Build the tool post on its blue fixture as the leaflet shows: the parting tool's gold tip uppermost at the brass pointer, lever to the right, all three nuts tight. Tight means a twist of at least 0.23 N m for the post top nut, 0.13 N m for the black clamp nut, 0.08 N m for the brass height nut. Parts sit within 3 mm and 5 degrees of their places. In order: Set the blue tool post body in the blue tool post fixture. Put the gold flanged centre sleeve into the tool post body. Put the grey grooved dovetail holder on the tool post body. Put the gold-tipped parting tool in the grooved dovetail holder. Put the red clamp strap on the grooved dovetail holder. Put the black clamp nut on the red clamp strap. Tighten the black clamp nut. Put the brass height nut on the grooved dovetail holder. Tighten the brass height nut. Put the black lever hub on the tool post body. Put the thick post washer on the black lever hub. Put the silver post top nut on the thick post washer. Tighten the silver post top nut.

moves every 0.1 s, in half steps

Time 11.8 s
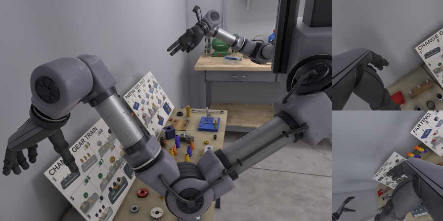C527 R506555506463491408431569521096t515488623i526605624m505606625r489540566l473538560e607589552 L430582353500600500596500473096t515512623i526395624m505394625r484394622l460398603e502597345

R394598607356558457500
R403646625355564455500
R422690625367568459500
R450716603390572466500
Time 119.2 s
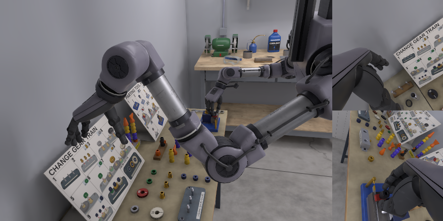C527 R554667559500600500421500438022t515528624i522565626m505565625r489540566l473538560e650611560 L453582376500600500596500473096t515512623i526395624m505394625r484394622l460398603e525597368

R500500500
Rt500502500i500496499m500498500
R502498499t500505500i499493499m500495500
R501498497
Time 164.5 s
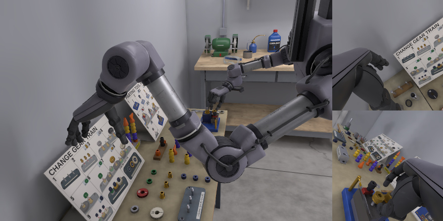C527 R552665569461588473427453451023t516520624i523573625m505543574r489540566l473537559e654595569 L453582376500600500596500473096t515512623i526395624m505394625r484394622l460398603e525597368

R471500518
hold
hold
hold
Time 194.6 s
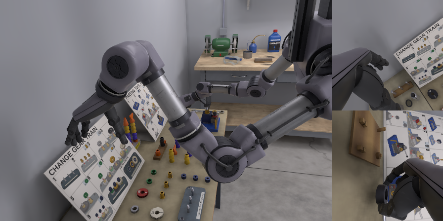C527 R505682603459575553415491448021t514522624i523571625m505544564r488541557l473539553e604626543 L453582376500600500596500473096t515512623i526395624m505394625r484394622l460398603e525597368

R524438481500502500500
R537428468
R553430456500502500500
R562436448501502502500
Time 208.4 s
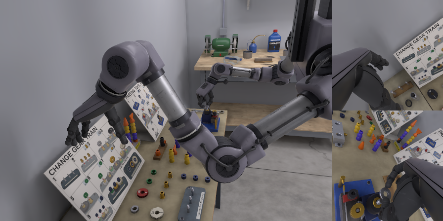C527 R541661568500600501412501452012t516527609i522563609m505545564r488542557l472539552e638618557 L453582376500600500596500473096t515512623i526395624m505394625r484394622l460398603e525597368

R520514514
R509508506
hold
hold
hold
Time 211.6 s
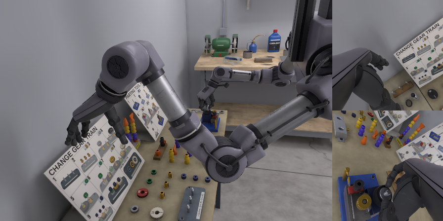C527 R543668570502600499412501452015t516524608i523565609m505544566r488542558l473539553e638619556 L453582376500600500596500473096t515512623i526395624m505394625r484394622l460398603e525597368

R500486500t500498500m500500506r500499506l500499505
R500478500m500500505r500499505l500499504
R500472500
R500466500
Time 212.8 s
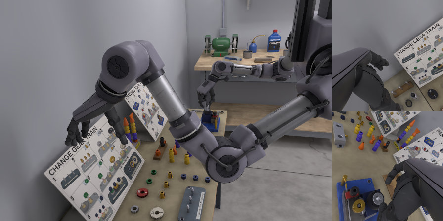C527 R543659570502600499412501452032t515516617i524581621m505544574r489540566l473538560e640614560 L453582376500600500596500473096t515512623i526395624m505394625r484394622l460398603e525597368

Rt500471510i502526509
Rt501477502i502518500
hold
hold
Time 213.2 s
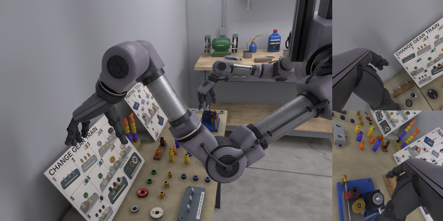C527 R543659570502600499412501452068t515489623i525601626m505544574r489540566l473538560e640614560 L453582376500600500596500473096t515512623i526395624m505394625r484394622l460398603e525597368

Rt500498500
hold
R500498504t500508502i500501500
R503488517500504500500t500512502i500497500
R509482534500510500500t500514501i500494500
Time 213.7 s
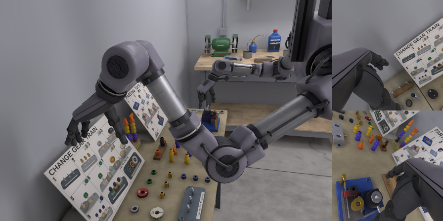C527 R544658572502600499411501454059t515497625i525598626m505544574r489540566l473538560e640612561 L453582376500600500596500473096t515512623i526395624m505394625r484394622l460398603e525597368

R519486559501520502500t499512500i499491500
R524498577501528502500t499510499i499491499
R526514585501534502500t500510500i499491500
R524528581499536503500t500510500i499491500
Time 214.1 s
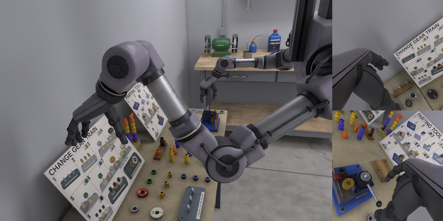C527 R548659588501600499404501473040t515510624i524586626m505544574r489540566l473538560e646602568 L453582376500600500596500473096t515512623i526395624m505394625r484394622l460398603e525597368

R523546573501536502500t500511500i499490500
R518560557501534502500t500510500i499490500
R509570527501528502500t500508500i499490500
R502568503503522501500t500507500i499490500
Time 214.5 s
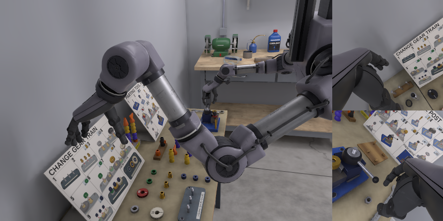C527 R552671597500600499400500495022t515522624i523574626m505544574r489540566l473538560e647606565 L453582376500600500596500473096t515512623i526395624m505394625r484394622l460398603e525597368

R496552490502512499500t500501500i499494500
R496536486t500502500i500496500
R496518490t500503500i499495499
Rt501508498i499490497m500500498r500500498l500500498
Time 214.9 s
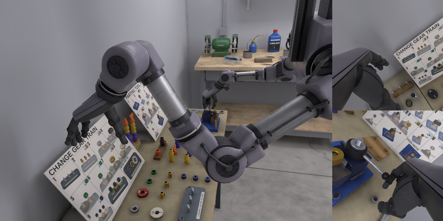C527 R551677595500600500400500499015t515525624i522566625m505544574r489540566l473538559e645614559 L453582376500600500596500473096t515512623i526395624m505394625r484394622l460398603e525597368

Rt500500499i500499500m500500501r500500501l500499500
Rt500499500i500504501m500500501r500500501l500500501
R500502500r500500501l500500501
R500514500501502502500t500499501i500502500
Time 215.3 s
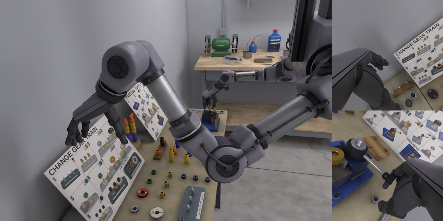C527 R551678595500600500400500499015t515526624i522568626m505544574r489540566l473537560e645614559 L453582376500600500596500473096t515512623i526395624m505394625r484394622l460398603e525597368

R500526500
R501538497500502500500
R500538500
R498532501
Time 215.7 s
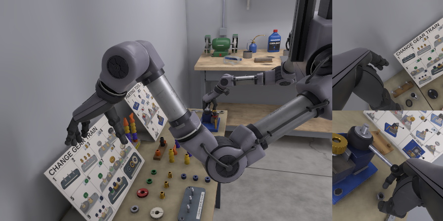C527 R551685595500600500400500500015t515525624i522567625m505544574r489540566l473537560e643618556 L453582376500600500596500473096t515512623i526395624m505394625r484394622l460398603e525597368

R498524501
R500512500
hold
hold
Rt500501500
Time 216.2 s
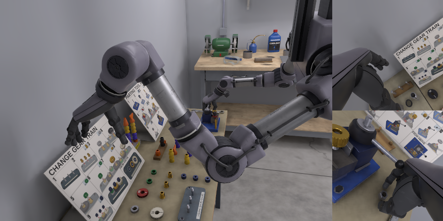C527 R551687595500600500400500500015t515525624i522567625m505544574r489540566l473537560e641620554 L453582376500600500596500473096t515512623i526395624m505394625r484394622l460398603e525597368

Rt500504500i500497500
Rt500506500i500496500
Ri500496500
Rt500505500i500495500
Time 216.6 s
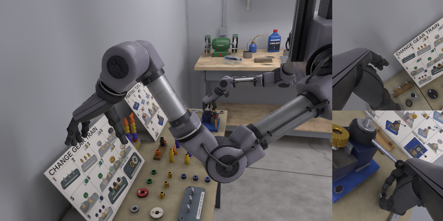C527 R551687595500600500400500500008t515531624i522563625m505544574r489540566l473537560e641620554 L453582376500600500596500473096t515512623i526395624m505394625r484394622l460398603e525597368

Rt500504500i500495500
Rt500504500i500495500
Rt500502499i500498499
Rt501506498i500494498m500500498r500500499l500500499
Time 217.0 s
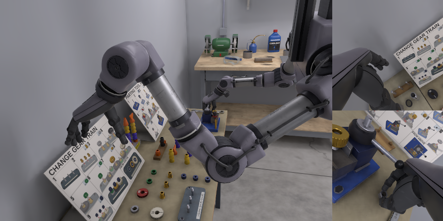C527 R551687595500600500400500500005t515533625i522561626m505544574r489540566l473537560e641620554 L453582376500600500596500473096t515512623i526395624m505394625r484394622l460398603e525597368

Rt501511496i499490496m500500497r500500497l500500497
Rt501511496i499489496m500500497
Rt502511497i499489496m500500497r500500497l500500497
Rm500500497r500500497l500500498
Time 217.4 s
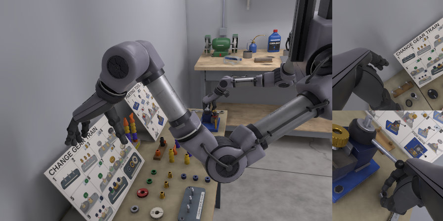C527 R551687595500600500400500500003t514534624i522560625m505544570r489540563l473537556e641620554 L453582376500600500596500473096t515512623i526395624m505394625r484394622l460398603e525597368

Rm500500497l500500498
Rm500500497r500500497l500500498
hold
R497494502m500500497r500501497l500501498
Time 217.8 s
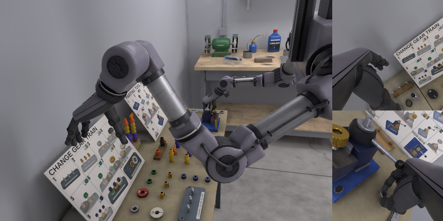C527 R551687595500600500400500500003t514534624i522560625m505544567r489540559l473537554e641620554 L453582376500600500596500473096t515512623i526395624m505394625r484394622l460398603e525597368

R492484502
R482472504500498500500m500500497r500501498l500501498
R470462504500494500500
R459450502500484500500
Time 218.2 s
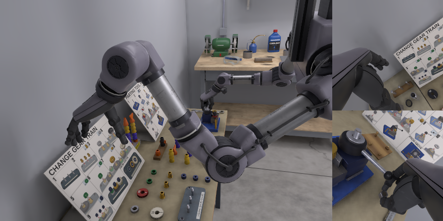C527 R546681596500600500400500497003t514534624i522560625m505544564r488541557l473539552e639619556 L453582376500600500596500473096t515512623i526395624m505394625r484394622l460398603e525597368

R450438498500474500500m500501499r500501499l500501499
R451434488500460500500
R454430474500448500500
R468436463500442500500
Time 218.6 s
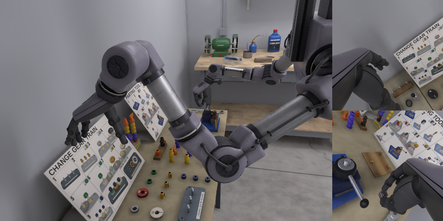C527 R536667592499600501406500467003t514534624i522560625m505545563r488542556l472539551e628617559 L453582376500600500596500473096t515512623i526395624m505394625r484394622l460398603e525597368

R480446456499440498500
R491456451499438498500
R500464446497436499500
R510474447497438499500
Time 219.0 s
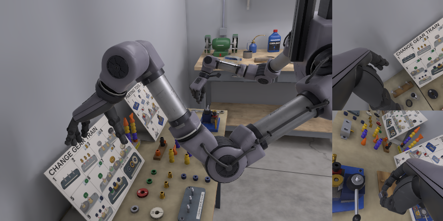C527 R535658582499600500429500429003t514534624i522560625m505545563r488542556l472539551e619615559 L453582376500600500596500473096t515512623i526395624m505394625r484394622l460398603e525597368

R518482445499438498500
R524490448499442498500
R530500453499448498500
R531510467499462498500
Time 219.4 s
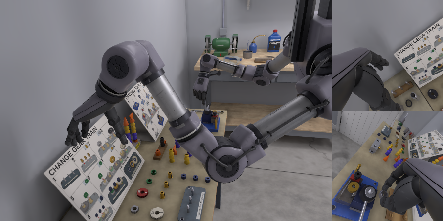C527 R540656572499600500462500408003t514534624i522560625m505545563r488542556l472539551e616616557 L453582376500600500596500473096t515512623i526395624m505394625r484394622l460398603e525597368

R528516476499476498500t504511497i499489496r500501500l500501500
R520512487499488498500
R511506495
hold
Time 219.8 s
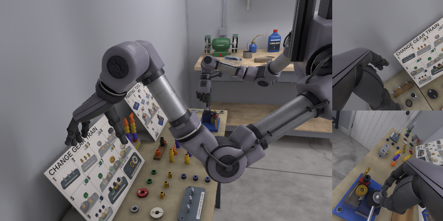C527 R544658570500600500469500405004t515534624i522560625m505545563r488543556l472540551e618618557 L453582376500600500596500473096t515512623i526395624m505394625r484394622l460398603e525597368

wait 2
R499500498
R499502498
R499504498
R500508500
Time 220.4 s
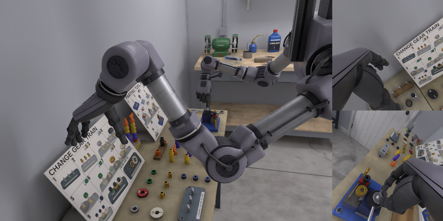C527 R543659570500600500469500405004t515534624i522560625m505545563r488543556l472540551e618618556 L453582376500600500596500473096t515512623i526395624m505394625r484394622l460398603e525597368

R500510500
R500512500
R500512500
R500512500
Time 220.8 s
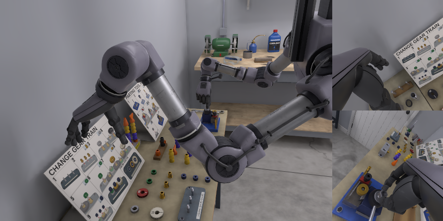C527 R543661570500600500469500405004t515534624i522560625m505545563r488543556l472540551e617619556 L453582376500600500596500473096t515512623i526395624m505394625r484394622l460398603e525597368

R500510500
R500510500
R500500500
R502498499
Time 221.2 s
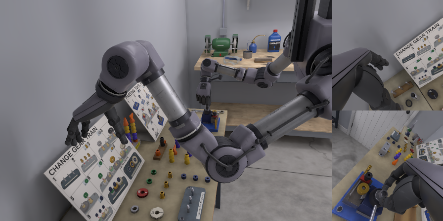C527 R543662570500600500469500405004t515534624i522560625m505545563r488543556l472540551e617619555 L453582376500600500596500473096t515512623i526395624m505394625r484394622l460398603e525597368

hold
hold
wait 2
R501500502500546500500
R502500503500592500500
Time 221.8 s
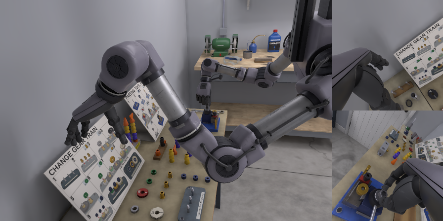C527 R543662570500600500459500409004t516533624i522560625m505545563r488543556l472540551e621619556 L452582376500600500596500473096t515512623i526395624m505394625r484394622l460398603e525597368

R505500504500614500500
R502500503500616500500
R504500502501616502500t502510497
R503500501502614503500
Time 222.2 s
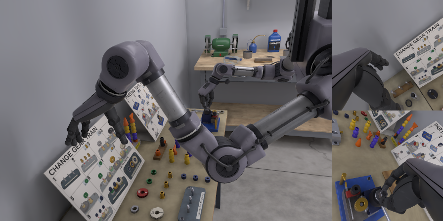C527 R544662571502600500405502469003t515534624i522561625m505545563r488543556l472540551e644615559 L453582376500600500596500473096t515512623i526395624m505394625r484394622l460398603e525597368

R503500501502614503500
R503498501500610504500
R503498501501570502500
R500498500503528501500
